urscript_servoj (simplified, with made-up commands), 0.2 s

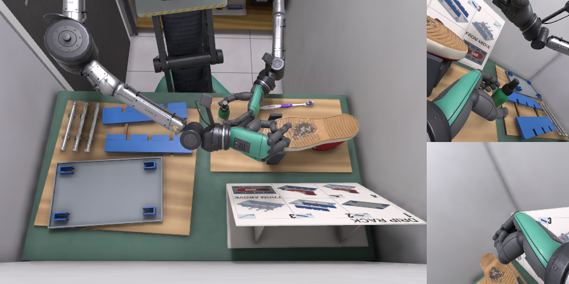R joints 78 16 -97 65 31 30 112, 543 177 291, -30 93 -21, 84 36 39, 0, tips 21 44 81, 18 48 125, 6 44 74, -10 40 66, -23 38 60. L joints -16 26 -9 108 99 -35 -5, 386 75 92, 2 -96 -27, -100 -1 -3, 56, tips 15 -11 125, 21 -82 126, 3 -82 126, -13 -83 122, -27 -85 109. Torso joints 327. Base. Camera 782 -60 911, -35 9 -93, 19 98 3
right: servoj([1.3676, 0.2729, -1.7007, 1.1420, 0.5430, 0.5194, 1.9509])
right: rq_move(255)
right: set_thumb([0.021, 0.044, 0.081])
right: set_index([0.018, 0.048, 0.125])
right: set_middle([0.006, 0.044, 0.074])
right: set_ring([-0.010, 0.040, 0.066])
right: set_little([-0.023, 0.038, 0.060])
left: servoj([-0.2868, 0.4464, -0.1567, 1.8901, 1.7283, -0.6182, -0.0901])
left: rq_move(107)
left: set_thumb([0.015, -0.011, 0.125])
left: set_index([0.021, -0.082, 0.126])
left: set_middle([0.003, -0.082, 0.126])
left: set_ring([-0.013, -0.083, 0.122])
left: set_little([-0.027, -0.085, 0.109])
set_torso([0.327])
set_base([0.000, 0.000, 0.0000])

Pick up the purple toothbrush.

left: servoj([-0.2915, 0.4966, -0.1492, 1.9682, 1.6860, -0.5975, 0.0207])
left: set_thumb([0.015, -0.012, 0.125])
left: set_index([0.020, -0.082, 0.126])
left: set_ring([-0.013, -0.082, 0.122])
